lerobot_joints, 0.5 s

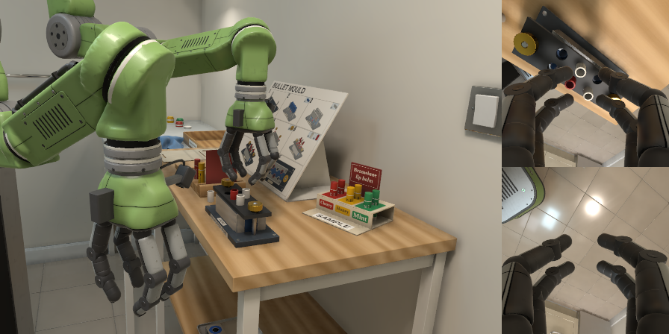R joints 24 20 -7 104 110 160 111, 461 -380 73, 0 1 -100, 90 -44 0, 28, tips 18 -22 147, 18 22 147, -18 22 147, -18 -22 147. L joints -22 6 65 29 137 124 -45, 539 1 113, 0 0 -100, 91 -41 0, 28, tips 18 22 147, 18 -22 147, -18 -22 146, -18 22 146. Torso joints 828. Base. Camera 633 -793 346, -11 96 -26, 99 12 4
{"right_j1.pos": 24.5, "right_j2.pos": 19.9, "right_j3.pos": -7.0, "right_j4.pos": 104.3, "right_j5.pos": 109.6, "right_j6.pos": 159.8, "right_j7.pos": 111.5, "right_grip.pos": 22, "right_thumb_x.pos": 18.3, "right_thumb_y.pos": -22.3, "right_thumb_z.pos": 146.6, "right_index_x.pos": 18.4, "right_index_y.pos": 21.7, "right_index_z.pos": 146.5, "right_middle_x.pos": -18.4, "right_middle_y.pos": 21.6, "right_middle_z.pos": 146.7, "right_ring_x.pos": -18.4, "right_ring_y.pos": -21.8, "right_ring_z.pos": 146.6, "left_j1.pos": -22.1, "left_j2.pos": 5.8, "left_j3.pos": 65.1, "left_j4.pos": 29.2, "left_j5.pos": 137.0, "left_j6.pos": 124.0, "left_j7.pos": -45.4, "left_grip.pos": 22, "left_thumb_x.pos": 18.2, "left_thumb_y.pos": 21.9, "left_thumb_z.pos": 147.0, "left_index_x.pos": 18.4, "left_index_y.pos": -21.9, "left_index_z.pos": 146.7, "left_middle_x.pos": -18.4, "left_middle_y.pos": -21.9, "left_middle_z.pos": 146.4, "left_ring_x.pos": -18.4, "left_ring_y.pos": 21.5, "left_ring_z.pos": 146.4, "t1.pos": 828.5, "forward.pos": 0.0, "left.pos": 0.0, "turn_left.pos": 0.0}

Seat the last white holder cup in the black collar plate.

{"right_j1.pos": 25.7, "right_j2.pos": 20.0, "right_j3.pos": -7.1, "right_j4.pos": 104.1, "right_j5.pos": 110.7, "right_j6.pos": 159.0, "right_j7.pos": 111.1, "right_grip.pos": 23, "right_thumb_x.pos": 18.3, "right_thumb_y.pos": -22.4, "right_thumb_z.pos": 146.7, "right_index_x.pos": 18.4, "right_index_y.pos": 22.5, "right_index_z.pos": 146.4, "right_middle_x.pos": -18.4, "right_middle_y.pos": 22.0, "right_middle_z.pos": 146.8, "right_ring_x.pos": -18.4, "right_ring_y.pos": -21.7, "right_ring_z.pos": 146.8, "left_j1.pos": -23.2, "left_j2.pos": 5.9, "left_j3.pos": 65.1, "left_j4.pos": 29.2, "left_j5.pos": 136.4, "left_j6.pos": 124.2, "left_j7.pos": -44.5, "left_grip.pos": 22, "left_thumb_x.pos": 18.2, "left_thumb_y.pos": 21.5, "left_thumb_z.pos": 146.5, "left_index_x.pos": 18.4, "left_index_y.pos": -21.4, "left_index_z.pos": 146.5, "left_middle_x.pos": -18.4, "left_middle_y.pos": -21.8, "left_middle_z.pos": 146.4, "left_ring_x.pos": -18.4, "left_ring_y.pos": 21.9, "left_ring_z.pos": 146.5, "t1.pos": 828.4, "forward.pos": 32.8, "left.pos": 103.3, "turn_left.pos": 0.0}
